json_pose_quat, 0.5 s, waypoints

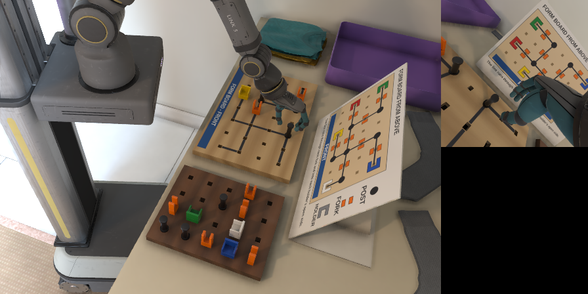R 527 -50 855, 3 2 -100, 95 -30 3, 33, tips 12 17 105, 18 62 105, 4 63 105. Base. Camera 304 -762 1573, 4 65 -76, 100 0 6
{"arm": {"position": [0.527, -0.050, 0.855], "rotation": [0.002, 0.805, 0.593, 0.019], "gripper": 0.033, "thumb": [0.012, 0.017, 0.105], "index": [0.018, 0.062, 0.105], "middle": [0.004, 0.063, 0.105]}, "base": [0.000, 0.000, 0.000]}

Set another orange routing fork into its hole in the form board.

{"arm": {"position": [0.429, -0.224, 0.854], "rotation": [-0.001, 0.815, 0.580, 0.003], "gripper": 0.034, "thumb": [0.012, 0.016, 0.105], "index": [0.018, 0.063, 0.105]}}
